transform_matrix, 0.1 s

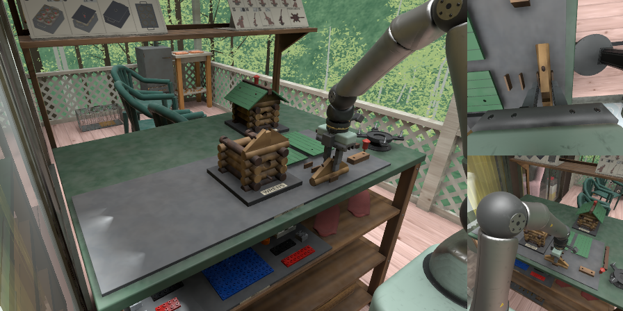R 467 -74 59, 0 0 -100, -100 0 0, 27. Camera -55 643 504, 75 -50 -44, -55 -83 0
matrix: 0.005 -1.000 0.001 0.467 -1.000 -0.005 0.002 -0.074 -0.002 -0.001 -1.000 0.059; gripper: 0.027

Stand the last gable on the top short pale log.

matrix: 0.005 -1.000 0.000 0.467 -1.000 -0.005 0.002 -0.074 -0.002 0.000 -1.000 0.059; gripper: 0.007
